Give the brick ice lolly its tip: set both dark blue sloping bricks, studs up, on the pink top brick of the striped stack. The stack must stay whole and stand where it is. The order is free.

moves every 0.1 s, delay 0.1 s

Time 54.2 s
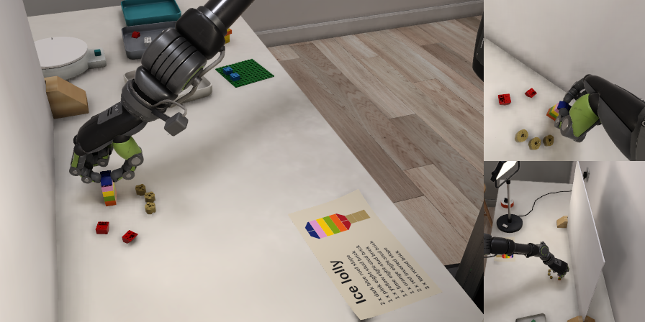C538 R447622393494600496401494488006t519534597i522562597m507550563r488546557l475544552e531545443

hold
hold
R500500500
hold
R499500500
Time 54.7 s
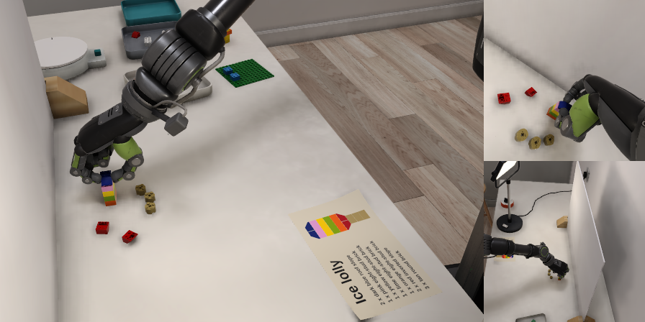C538 R447622393494600495401494488006t519534597i522562597m507550563r488546557l475544552e531545443

R500500500
R501500499
R502500499
R503500500
R502500500
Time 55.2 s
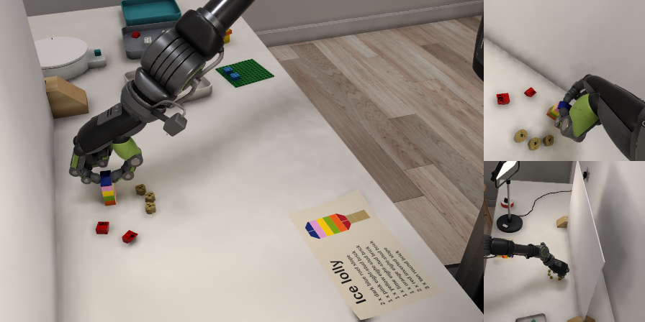C538 R447622393494600495401494488006t519534597i522562597m507550563r488546557l475544552e531545443

R501500500
hold
hold
R501498499t501501500i500498499
Rt500500501i500499500
R500497499t500499500i500501500
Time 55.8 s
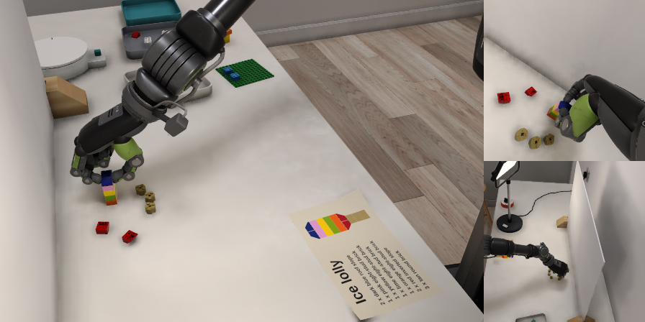C538 R447622393494600496401494488006t519534597i522562597m507550563r488546557l475544552e531545443

Rt500498499i500502500
Rt500498499i500503500
R501498500t500497501i500503500
R502491500t500492501i499510501m500500503r500500502l500500501
R503483501500499500500t500494501m500500505l500500503
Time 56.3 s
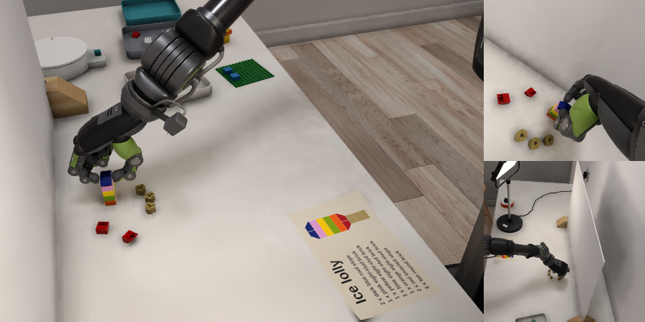C538 R447622393494600496401494488011t519531597i522566597m507550563r488546557l475544552e531544443

R511477507500497499500t500498500i499507500m500500505r500501504l500499503e505476513
R519477514499495499500i499502500m500500504e508469523
R523480517499495499500r500500503
R521485514499496499500m500500502r500500503l499501503
R513492508499497499500
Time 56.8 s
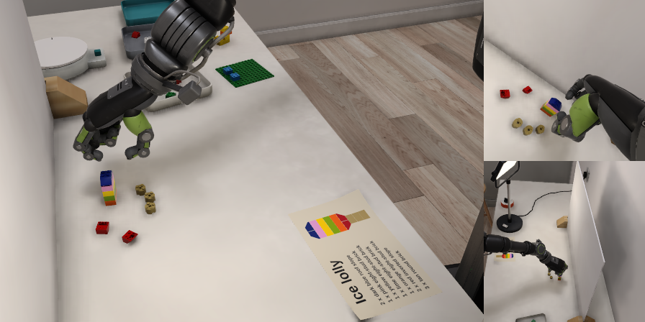C538 R453612398495600494402494483018t519527597i520573598m507549570r488546562l475543556e535532452

hold
hold
R501499499
hold
Rt503501501i499503501m499500501
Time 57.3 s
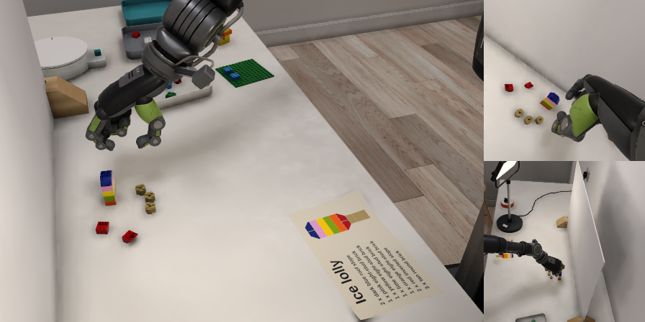C538 R455611400496600493402495481018t519527597i520573598m507549570r488546564l474544558e535531454

Rt520513502i499517505m499503514r500499505l500500501
Rt536529497i501539502m498524535r498506525l500500511
Rt539544485i504546494m498566534r496539542l493519531
Rt522551473i506541484m499582512r493580522l484554528
Rt501544472i507520488m500570486r494580500l483563511
Rt491527482i506509492r499549486l488550491
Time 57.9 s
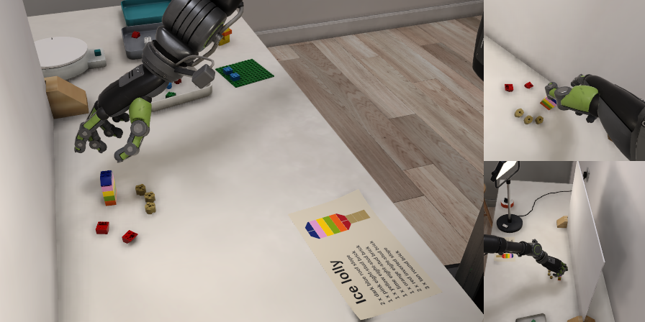C538 R455611400496600493402495481031t565574582i523626593m504618608r482598606l464574594e535531454

Rt491510494i503500501m501511490r501514491l497518491
Rt495496505i496483515m500486510r501496503l500505495
Rt493483511i493454524m500445517r502460514l503485508
Rt485472510i494434519m501419493r505428497l509456507
Rt474465504i497440507m502431469r505429471l514439485
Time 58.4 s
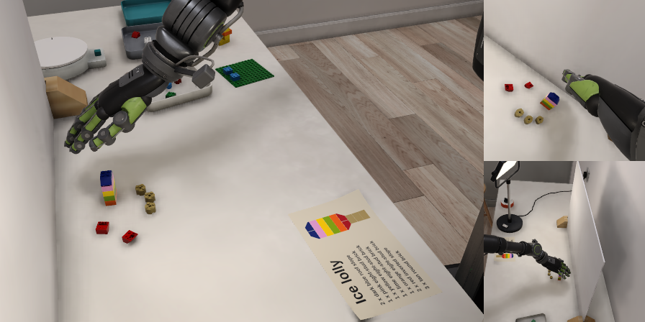C538 R455611400496600493402495481005t553583578i522603609m505605610r483606605l459600587e535531454

Rt474469499i500463498m499462463r504457458l511453470
Rt482481496m500489480l508479470
Rt490490496m501497492l504496486
Rt494496496m501499496r500499496l502499496
R499500497500500502500t498498498l501500497
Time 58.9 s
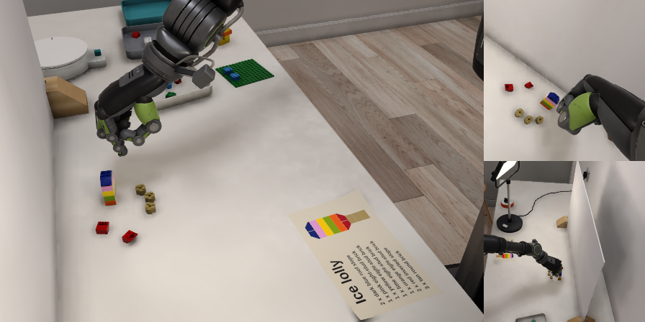C538 R455611400496600493402495481000t525548578i521555610m506550573r488547565l473544561e535531454

R494502493500501506500t499500500i500498500m500500498
R489504489499502509500t499500499i500498499
R486505487499503511500i500499500l500500499
R488507488499502510500
R492509491499501507500
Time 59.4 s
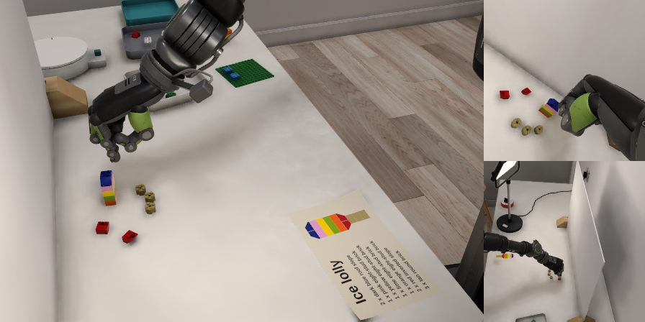C538 R450613396485599493403484483000t523546576i521553610m506550571r488546564l473544558e534533446

R496508495
hold
R500500499500500501500
hold
hold
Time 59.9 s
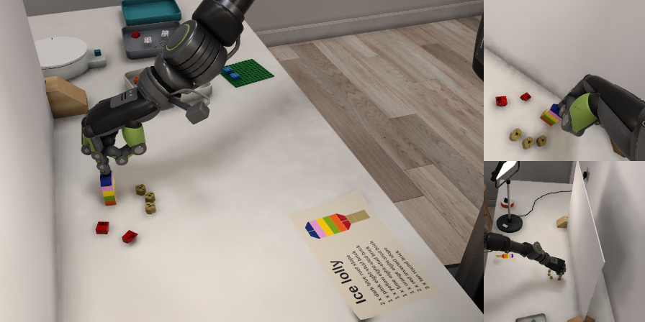C538 R449616394480598492403479484000t522546576i521554610m506550571r488546564l473544558e534535445

R502502500
R502504500501500499500
R502507501
R502509501501500499500i500499500
R502512501501500498500
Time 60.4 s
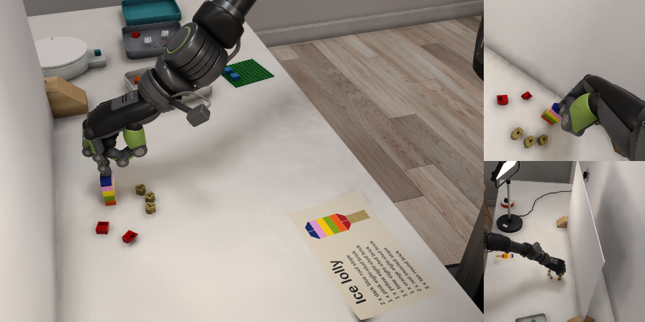C538 R449617394481598492403480484000t522546576i521554610m506550571r488546564l473544558e533536444

R502514501
R502516501
R502517501502500497500i500498499
hold
hold
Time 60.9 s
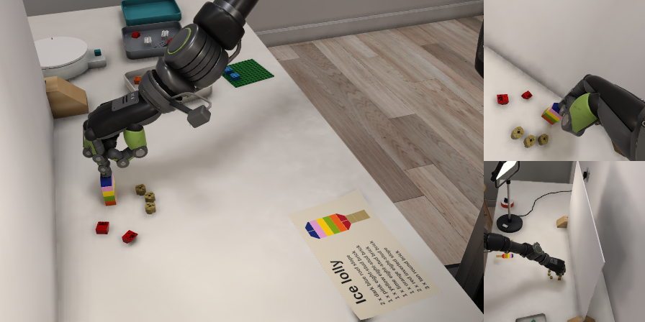C538 R449617394481598493403480484000t522546576i521554610m506550571r488546564l473544558e533537444

hold
R503513501501500498500i501496499
R503509501500500499500
R501503500500500500500i501495498
R500497500499500501500i500497499
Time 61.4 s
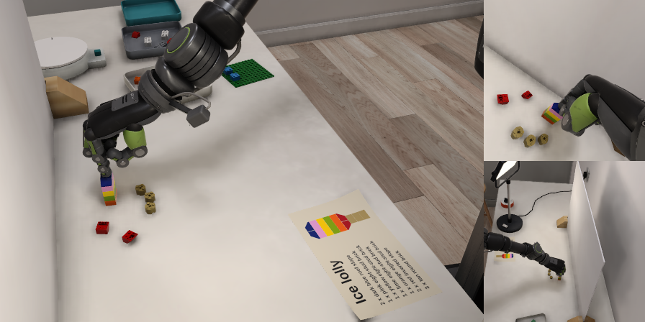C538 R449617394481598492403480484000t522546576i521554610m506550571r488546564l473544558e533536444

R500495502497500500500i500497499
R500495505494500499500i499500500
R500496507493500499500i500501500
R500499508493500499500
R501500505495500499500
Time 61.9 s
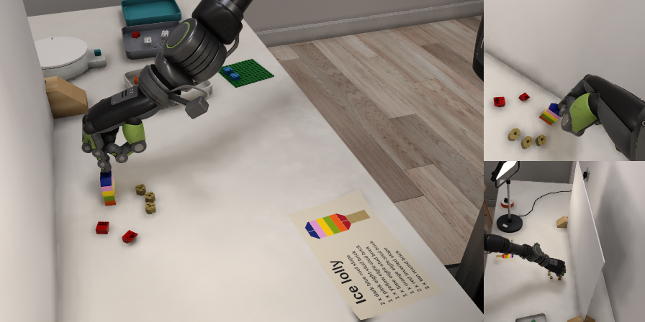C538 R448616396481597485403479486000t522546575i521553610m506550571r488546564l473544558e533535449

hold
hold
R501499499
hold
R500500499
R499502499
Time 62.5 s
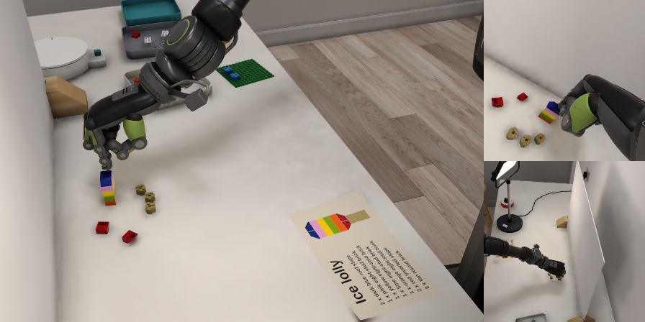C538 R448616397482597482403480487000t522546575i521552610m506550571r488546564l473544558e533535450

R499505499
R501508500501500499500
R502510501
R503513501502500498500i500502501
R502515501i499502501
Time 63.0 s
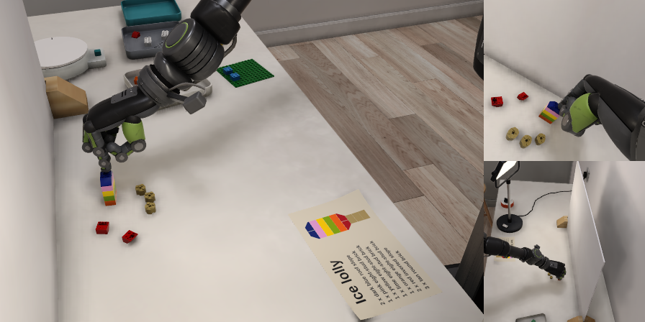C538 R448617397482597482403480487000t522546575i521552610m506550571r488546564l473544558e533537449

R502517501502500497500
Ri499500500
hold
Ri500499500
hold
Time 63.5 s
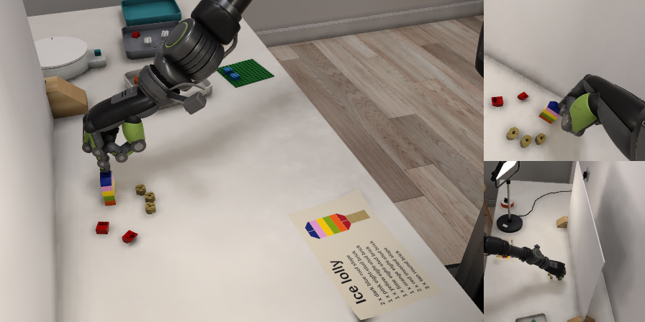C538 R448617397483597482403480487000t522546576i521554610m506550571r488546564l473544558e533537448

hold
Ri500498499
hold
hold
Ri500498499
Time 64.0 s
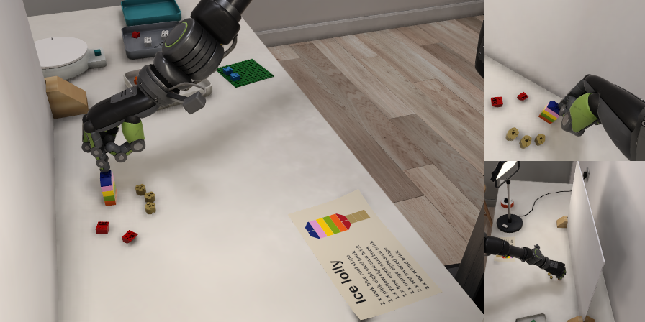C538 R448617397482597482403480487000t522547576i521553610m506550571r488546564l473544558e533537448

Ri500498499
hold
Ri500499500
hold
R503515501i500498500
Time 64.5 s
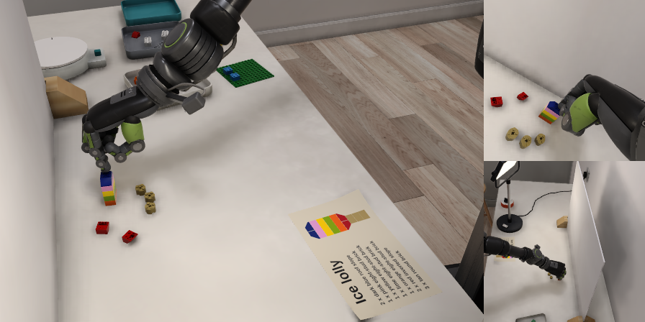C538 R448617397483597482403480487000t522547576i521552609m506550571r488546564l473544558e533537448

R502511501501500499500
R501506500i500499500
R500499500500500500500
R503492500
R507484502502500499500
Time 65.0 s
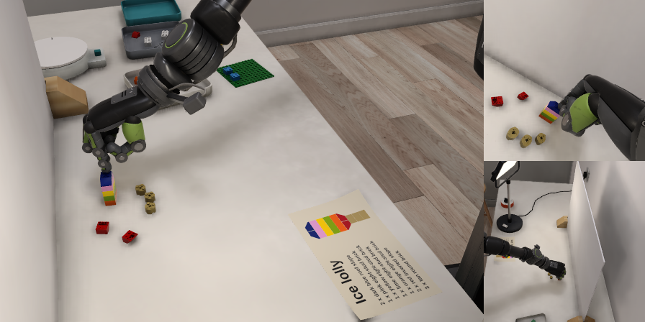C538 R448617397483597482403480487000t522546575i521552610m506550571r488546564l473544558e533536449

R516477505504500496500i500501500e509476505
R526475509507499493500e512472508
R530478510508499491500e513475514
R528483509508499491500i500499500e511481513
R520489505506499493500
